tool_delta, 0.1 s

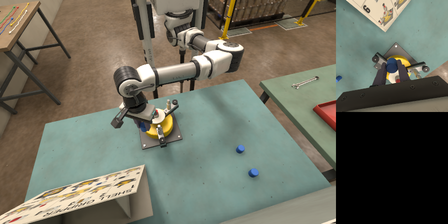R -118 497 300, 1 100 -1, -94 1 35, 28. Base. Camera 679, -4 81 59, 100 5 0

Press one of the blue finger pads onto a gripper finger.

R457545485499499500472 B500500500
